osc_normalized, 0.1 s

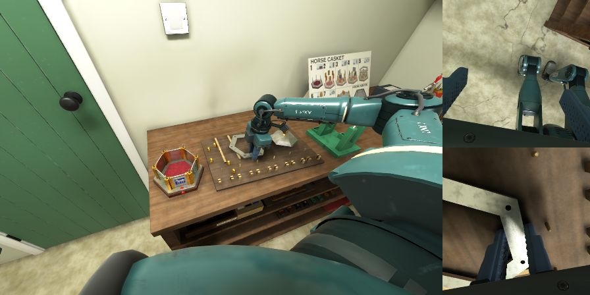R 430 -371 23, 2 6 -100, -97 26 0, 20. L 304 263 233, 1 0 -100, 0 -100 0, 110. Base. Head -29 43. Camera 101 -41 483, 63 -36 -69, -49 -87 0

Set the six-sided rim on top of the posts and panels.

[0.004, 0.005, 0.062, 0.000, 0.000, 0.000, 1.00, 0.000, 0.000, 0.000, 0.000, 0.000, 0.000, -1.00, 0.000, 0.000, 0.000, 0.000, 0.000]
